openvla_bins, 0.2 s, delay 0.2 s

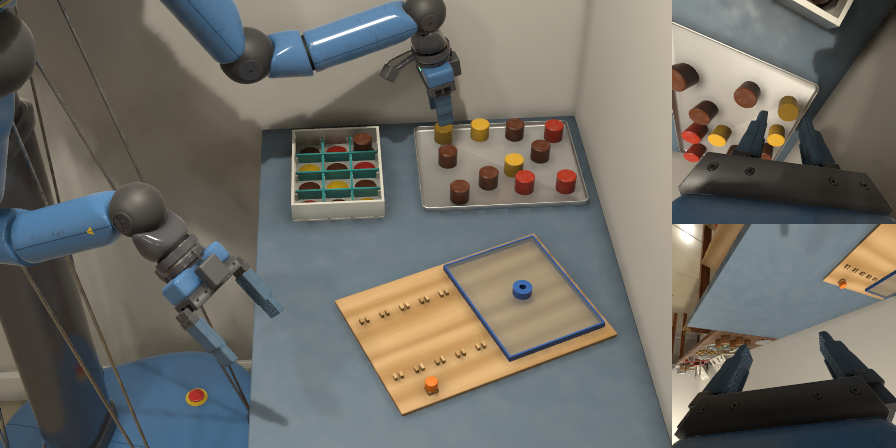R -118 146 1523, 66 74 11, 55 -58 60, 94. L 198 -214 2109, 20 70 69, -23 -65 72, 45. Base. Camera 1358, -4 -74 -68

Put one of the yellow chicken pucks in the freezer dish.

128 128 128 128 128 128 255 142 132 135 128 136 135 122 128 128 128
